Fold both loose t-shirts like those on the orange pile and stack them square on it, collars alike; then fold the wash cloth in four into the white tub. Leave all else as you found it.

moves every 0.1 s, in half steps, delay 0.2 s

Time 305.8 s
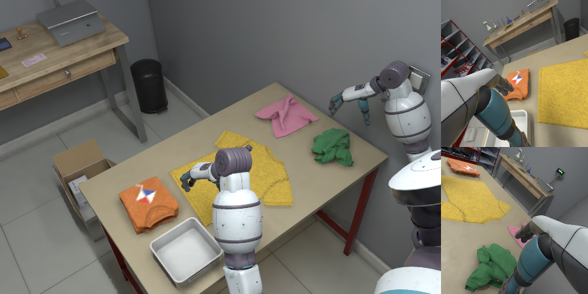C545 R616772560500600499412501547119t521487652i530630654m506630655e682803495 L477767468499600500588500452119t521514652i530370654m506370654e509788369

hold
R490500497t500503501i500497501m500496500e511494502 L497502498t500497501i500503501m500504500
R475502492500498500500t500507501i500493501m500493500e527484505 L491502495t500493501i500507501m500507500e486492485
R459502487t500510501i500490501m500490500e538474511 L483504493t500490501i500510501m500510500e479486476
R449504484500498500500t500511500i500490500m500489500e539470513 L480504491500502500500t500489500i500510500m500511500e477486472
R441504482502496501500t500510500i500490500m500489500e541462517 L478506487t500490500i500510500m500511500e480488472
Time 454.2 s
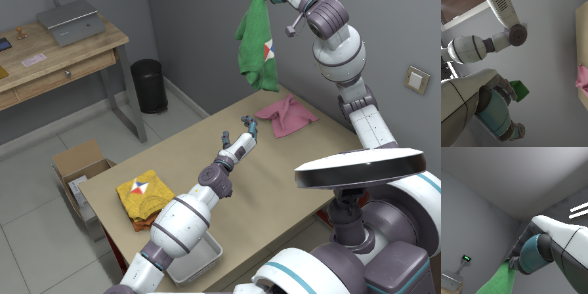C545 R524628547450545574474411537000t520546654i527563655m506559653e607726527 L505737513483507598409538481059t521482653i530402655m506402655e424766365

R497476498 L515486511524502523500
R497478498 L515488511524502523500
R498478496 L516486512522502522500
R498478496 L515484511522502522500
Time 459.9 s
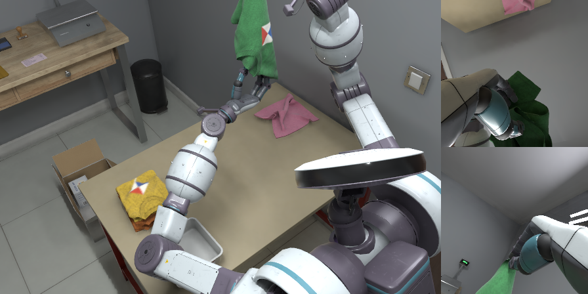C545 R522614545450545574474411537000t520546654i527563655m506559653e600714527 L522700544533423554426443465046t521475653i530408655m506408655e443766405

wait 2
L499498502t500497500i500503500m500504500
L501496503t500495500i500505500m500506500
L501494503i500505500
L502494504t500496500i500505500m500506500
L502494504t500496500i500505500m500506500
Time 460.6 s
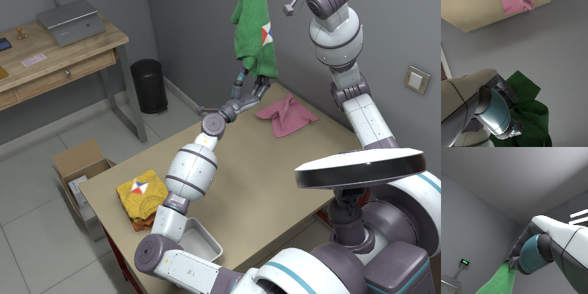C545 R522614545450545574474411537000t520546654i527563655m506559653e600714527 L522699544533423554426443465037t522471653i530413655m506414655e443765406

Li500505500m500506500
L500498500t500496500i500505500m500506500
L500498500t500496500i500505500m500506500
Lt500496500i500505500m500506500
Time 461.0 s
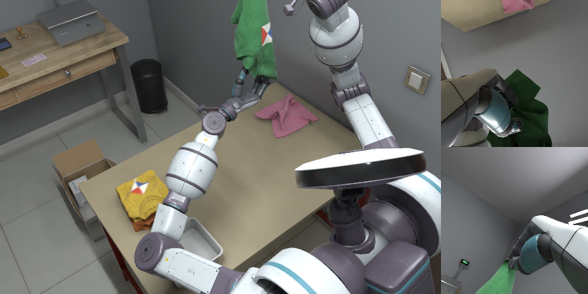C545 R522614545450545574474411537000t520546654i527563655m506559653e600714527 L522698545533423554426443465028t522468653i530418655m506421655e443764406

Lt500496500i500505500m500506500
Lt500495500i500505500m500506500
Lt500495500i500505500m500506500
Lt499495500i500505500m500506500
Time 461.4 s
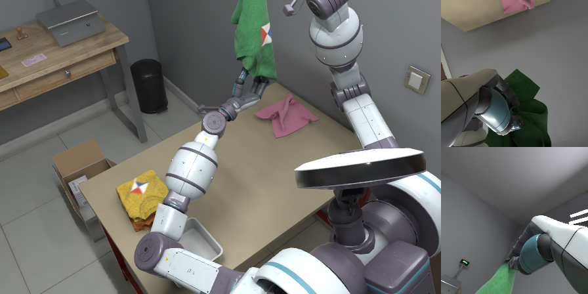C545 R522614545450545574474411537000t520546654i527563655m506559653e600714527 L522698545533423554426443465016t522463653i530425655m506428655e443764406

Lt499495500i500506500m500506499
Lt500495500i500506500m500506499
Lt500495500i500506500m500506500
Lt500495500i500506500m500504500
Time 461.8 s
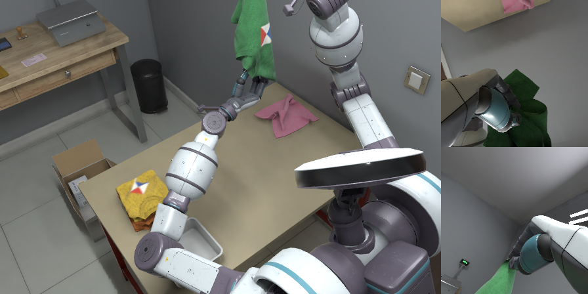C545 R522614545450545574474411537000t520546654i527563655m506559653e600714527 L522698545533423554426443465001t521456653i530432655m506436654e443764406

Lt500494500i500506499
Lt500493499
Lt500496499
Lt501486496i500510497m500505498
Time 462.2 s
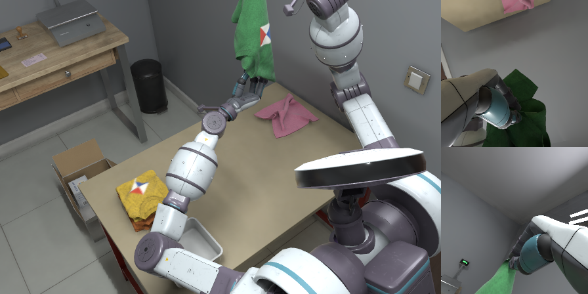C545 R522614545450545574474411537000t520546654i527563655m506559653e600714527 L522698545533423554426443465000t521455654i530435655m506438655e443764406

Lt502477492i499517494m501508496
Lt503470488i499521491m501511495
Lt503469488i498521491m501510495
hold
hold
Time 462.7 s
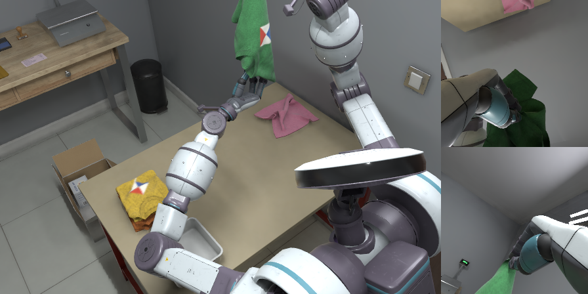C545 R522614545450545574474411537000t520546654i527563655m506559653e600714527 L522698545533423554426443465000t520454654i526436655m506440655e443764406

Lt503469487
hold
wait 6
R501502498 L492500505497504498500
R501504498 L485500510491510495500
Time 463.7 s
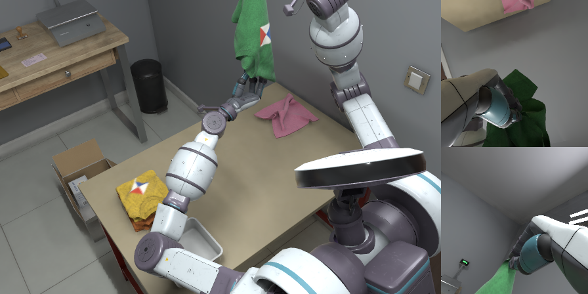C545 R522614545450545574474411537000t520546654i527563655m506559653e600714527 L522698545533423554426443465000t523454654i532437655m506441654e443764406

R501504498 L480498514490514494500
R503506499 L479500516488516493500
R504506498 L477500515486516492500
R505508496 L475498515486518492500
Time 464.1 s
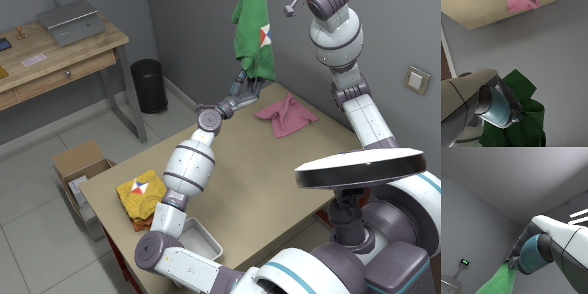C545 R522615544450545574474411537000t520546654i527563655m506559653e600715528 L519698547535425556421444474000t523454654i532437655m506441654e443763408

R505508496 L471498518483520493500
R505510499 L470498519482522492500
R505510499 L468496518481522489500
R505510499 L468498518481524489500
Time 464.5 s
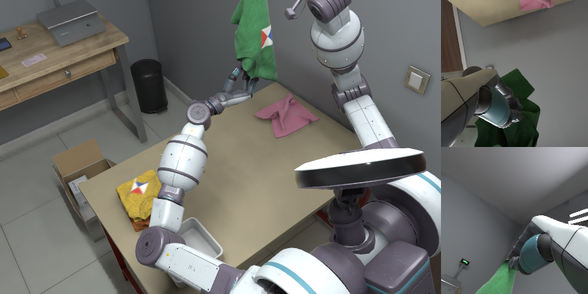C545 R523617544450545574475411537000t520546654i527563655m506559653e602717528 L514698551538430560416447491000t523454654i532437655m506441654e444759411

R505512499 L465498516481524489500
R505512499 L466498515479526488500
R505514499 L468498511478526490500
R506514501 L469496510478526490500
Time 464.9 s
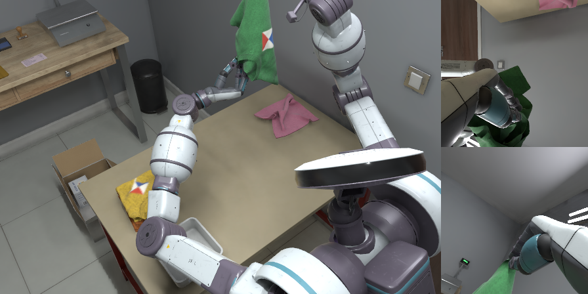C545 R524619544449545574475411537000t520546654i527563655m506559653e603719528 L507698555544435562412454513000t522454654i532437655m506441654e445753416

R506514501 L472498504479526488500
R506514501 L476498502479526488500
R505514503 L476496497476520486500
R504514505 L478494494471516486500
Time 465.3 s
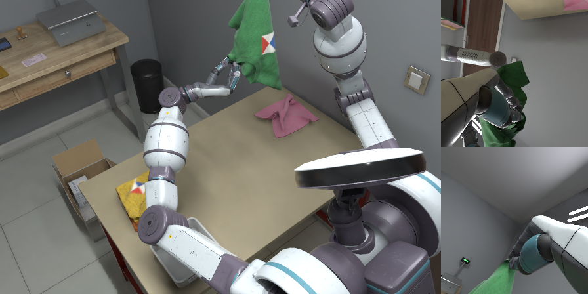C545 R525622544450545574475411537000t520546654i527563655m506559653e605722528 L501698556551442563414465537000t522454654i532437655m506441654e448747422

R503514502 L477494491470512484500m501508495
R505514503 L476492490470510484500
R506516506e519510499 L477492489470510484500
R508516507 L475490488469510486500
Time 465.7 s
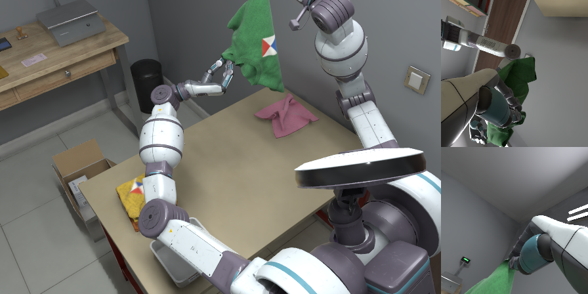C545 R526625544449545574475411537000t520546654i527563655m506559653e607725528 L496697555552450569416483551000t522453654i532437655m506440654e446744421

R508516507 L475488488469510486500
R508516507 L474486485470510484500
R507518509 L472486484470510484500
R507518509 L470484484471510486500
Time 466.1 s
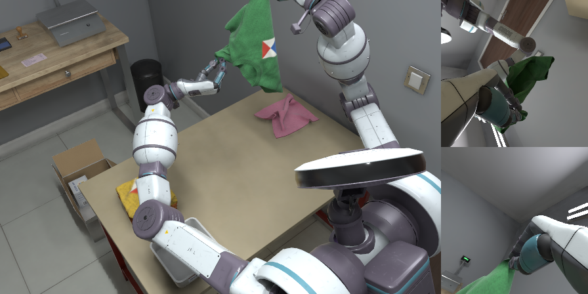C545 R528628546449545574475411537000t520546654i527563655m506559653e611728527 L491696553553462576419504559000t522453654i532437655m506440654e443741419

R508518507 L471482486470510484500
R509518508 L475484488471510486500
R506512506 L484490491482506492500
hold
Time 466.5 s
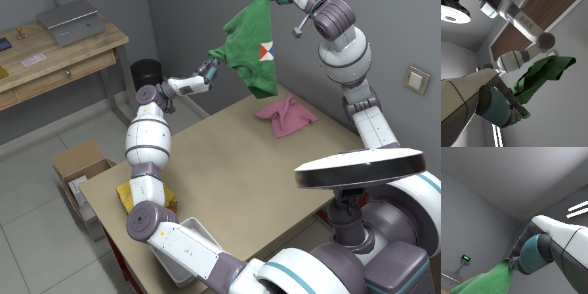C545 R529632547449545574475411537000t520546654i527563655m506559653e614731527 L485693550555474579425526560000t522453654i532437655m506440654e439738416

L500500500
hold
hold
hold
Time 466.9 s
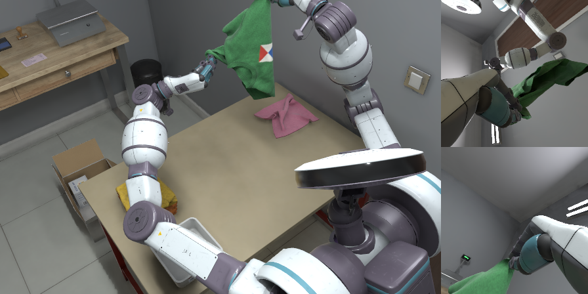C545 R530633548449545574475411537000t520546654i527563655m506559653e614732527 L484692549555477580427531560000t522453654i532437655m506440654e439738415

hold
hold
hold
hold
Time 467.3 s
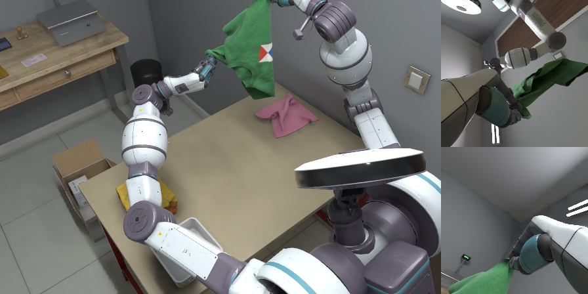C545 R530633548450545574475411537000t520546654i527563655m506559653e614732527 L484692549555476580427531560000t522453654i532437655m506440654e439738416

hold
hold
L498498499498502499500
R503508502 L490492494488504493500
R506516506 L479486488475508488500
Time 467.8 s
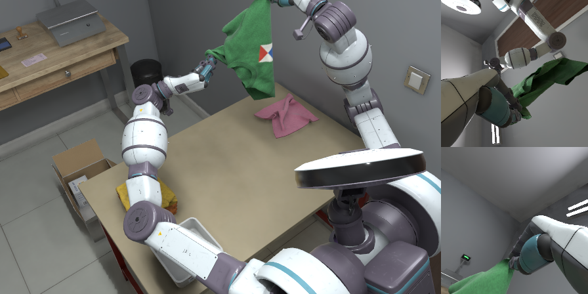C545 R530633548450545574475411537000t520546654i527563655m506559653e614732527 L484692549555476580427531560000t522453654i532437655m506440654e439738416

R509520508 L472482484470510484500
R509520508 L472480484470510484500
R508522507 L475484483470510484500
R506524506 L479484485469510486500
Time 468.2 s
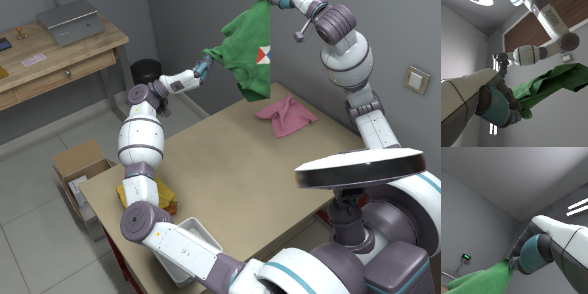C545 R531636549449545574475411537000t520546654i527563655m506559653e617736526 L480690547558485580433547557000t522453654i532437655m506440654e436735413

R506524506 L478484487470510484500
R506524506 L478482487470508484500e482476483
R506526506 L483484485469500486500
R507528504 L485480482469490489500
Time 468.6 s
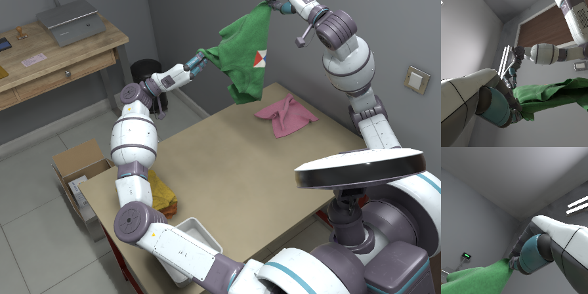C545 R532641550449545574475411537000t520546654i527563655m506559653e620740525 L475687544563497578443566549000t522453654i532437655m506440654e433731410

R506530501 L486482480469484489500
R506530501 L487482479469484489500
R504532505 L489482480469484489500
R506534506 L491480481471484490500
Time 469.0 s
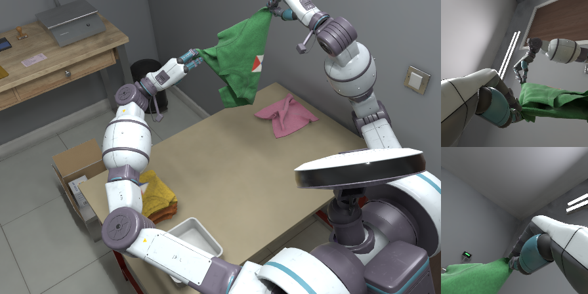C545 R533648551449545574475411537000t520546654i527563655m506559653e624746523 L472684541558510581446580528000t521453654i532437655m506440654e425727398

R504538505 L492482482470484492500
R505538503e528526488 L493482480468484491500
R505538503 L494478478468484491500
R505540503 L494478478470484492500
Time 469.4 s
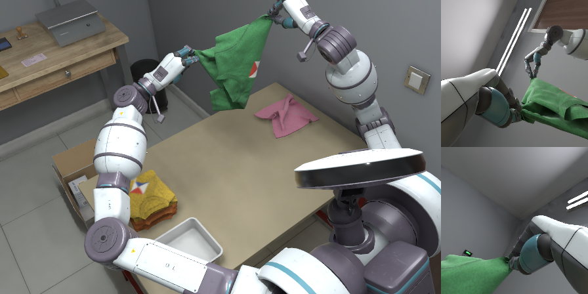C545 R535656552449545574475411537000t520546654i527563655m506559653e629752521 L469681537549527583451587500000t521453654i532438655m506440655e419719387

R505540503 L496478479471484490500
R504540505 L496482479471484490500
R502540504 L498482480473486491500
R503538502 L497480482474486494500
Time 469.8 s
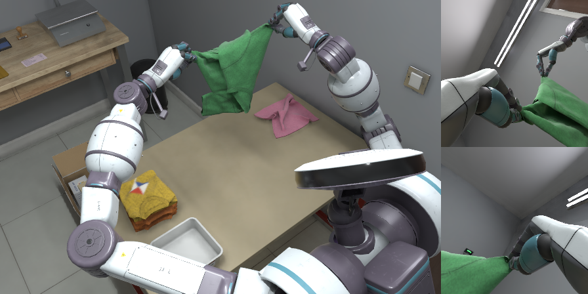C545 R536663553449545574475411537000t520546654i527563655m506559653e634759518 L468678533543539581458588479000t521453654i532438655m506439655e416704376

R503534502 L500482484475488495500
R502532504 L500482484478488494500
R501532503 L499486486478490494500
R502530501 L498488487480490495500
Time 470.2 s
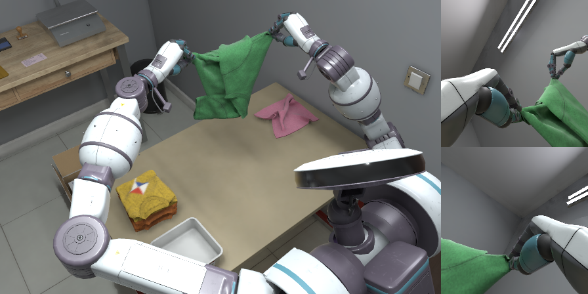C545 R536672554449545574475411537000t520546654i527563655m506559653e637765514 L467675529537553576466584458000t521453654i532438655m506439655e417687368

R502524501 L499488490482490494500
R502520501 L501490491486492496500
R500512500 L501492494491496499500
Lt504470488
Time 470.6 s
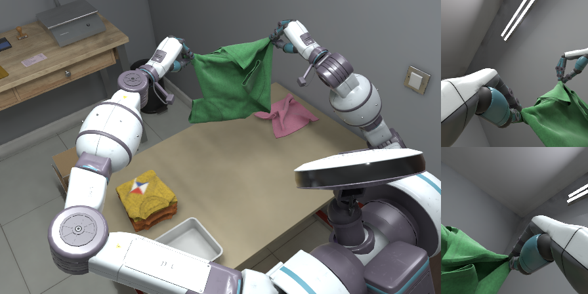C545 R537677554449545574475411537000t520546654i527563655m506559653e639769512 L467673526535560572473580447000t521453654i532438655m506439655e420673364

hold
R499500502
hold
hold
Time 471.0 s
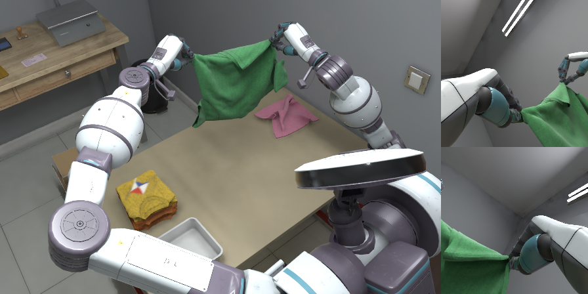C545 R537678554449545574475411537000t520546654i527563655m506559653e639769511 L467672526534562571473579444000t521453654i532438655m506439655e421671363

hold
hold
hold
hold
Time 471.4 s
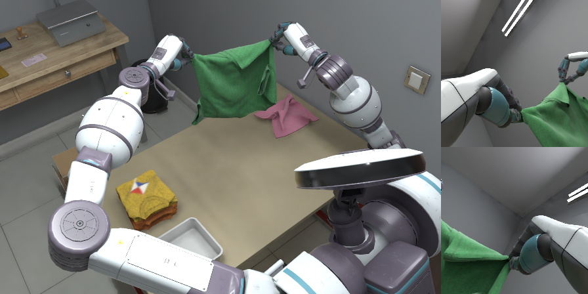C545 R537678554449545574475411537000t520546654i527563655m506559653e639769511 L467672526534562571473579444000t521453654i532438655m506439655e421671363

hold
hold
hold
hold
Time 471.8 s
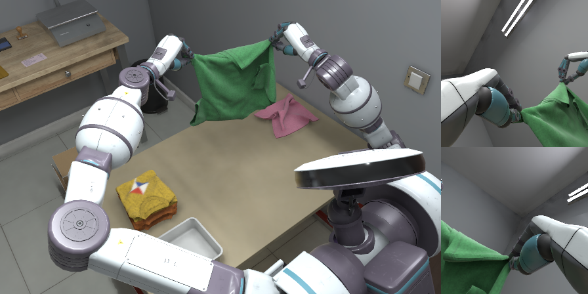C545 R537678554449545574475411537000t520546654i527563655m506559653e639769511 L467672526534562571473579444000t521453654i532438655m506439655e421671363

hold
hold
hold
hold
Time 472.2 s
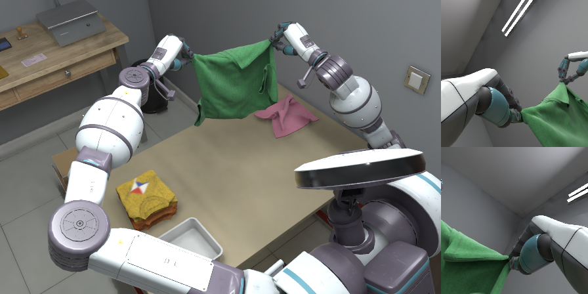C545 R537678554449545574475411537000t520546654i527563655m506559653e639769511 L467672526534562571473579444000t521453654i532438655m506439655e421671363

hold
hold
R490516497499494497500 L502494497503492499500
R481534493498488496500 L506488494505484499500
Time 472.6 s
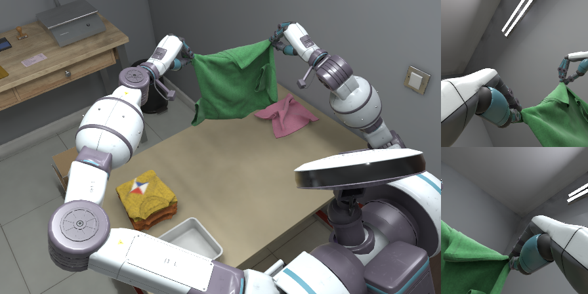C545 R537678554449545574475411537000t520546654i527563655m506559653e639769511 L467672526534562571473579444000t521453654i532438655m506439655e421671363

R475548492498484496500 L509482493508476498500
R471554490497482498500e526526476 L511480493508472498500
R468560491497480498500e529526475 L511480493510472499500
R468560491498478496500e529524475 L513480494510472499500
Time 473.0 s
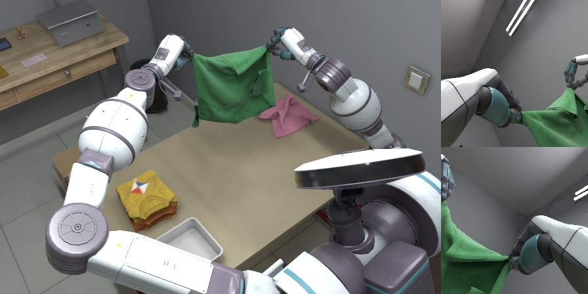C545 R532685552445547568469412536000t520546654i527563655m506559653e643774508 L468670525526558577481581445000t521453654i532438655m506439655e421668359

R467562492496478495500 L510484494510472499500
R467558492496478495500 L512478495510470499500
R467560490495478497500 L512480495510470499500
R468558491497480498500 L513480494510472499500
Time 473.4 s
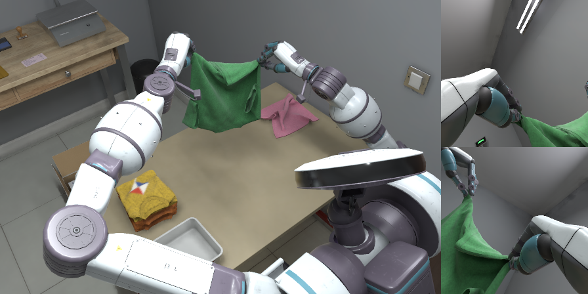C545 R525698550437551558462414534000t520546654i527563655m506558653e648778503 L469665524510552585493585448000t521453654i532438655m506439655e422665357

R472552493497482498500 L510482494510476499500
R475542495498484496500 L506486497507480500500
R486524496 L504492500504486500500
hold
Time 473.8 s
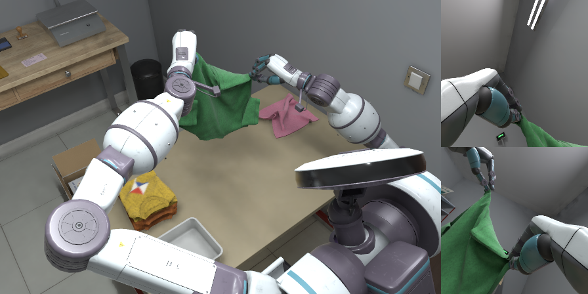C545 R518710548430554547455416530000t519546654i527563655m506558653e652780500 L471661523494546589504589454000t521453654i532438655m506439655e424663359

hold
hold
hold
hold
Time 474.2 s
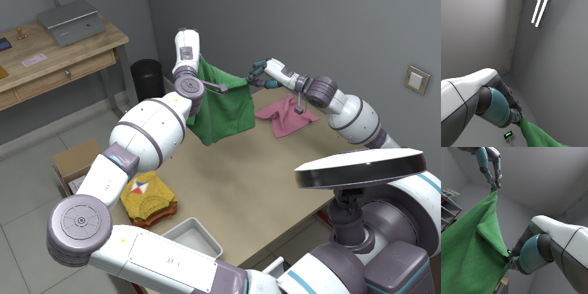C545 R517711547430554546454416529000t519546654i527563655m506558653e653780500 L471660523491545589505589455000t520453654i532439655m506439655e424662360

R498500499
hold
R498500499500498500500
hold
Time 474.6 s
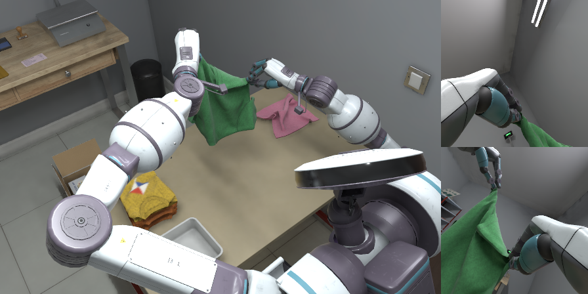C545 R517711547430554546455416529000t519546654i527563655m506558653e653780500 L471660523491545589505589455000t520453654i532439655m506439655e424662360

hold
hold
hold
Rt504520492i502490496m500503499
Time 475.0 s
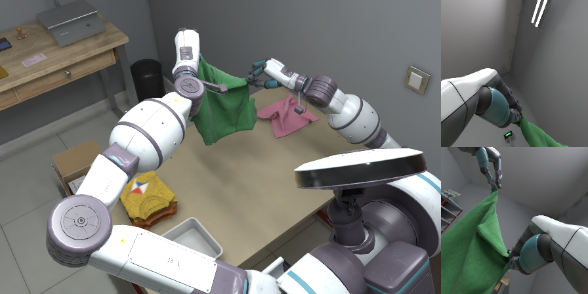C545 R517711547429554545454416529000t519546654i527563655m506558653e653780500 L471660523491545589505589455000t520453654i532439655m506439655e424662360

Rt502496498i503513501m500521502
Rt502478500i502529501m500535504
Rt502472500i501532499m500527501
hold
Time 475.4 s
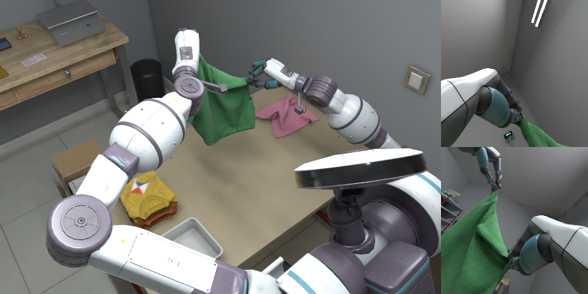C545 R517711547429554545454416529013t521542653i529573656m505577655e653780500 L471660523491545589505589455000t520453654i532439655m506439655e424662360

Rt500490499m500508498
hold
hold
hold
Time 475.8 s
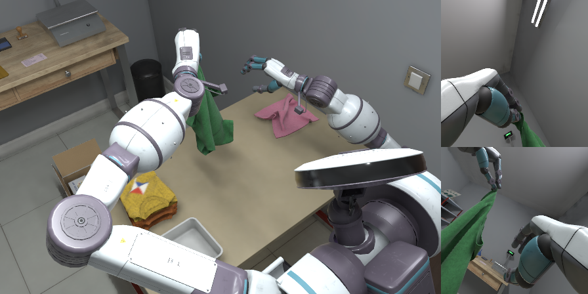C545 R517711547429554545454416529056t522520653i530596654m505595654e653780500 L471660523491545589505589455000t520453654i532439655m506439655e424662360

hold
hold
hold
R504502500
